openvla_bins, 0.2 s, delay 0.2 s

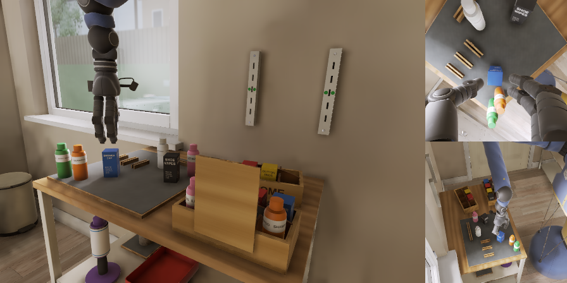R -306 -24 704, -3 97 24, 17 24 -95, 50, tips 0 -37 177, 15 36 178, -15 35 178. Base. Camera 300, 4 -97 -24

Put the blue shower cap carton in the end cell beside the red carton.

127 129 129 128 128 128 84 128 128 128 128 128 128 128 128 128 128 128 128
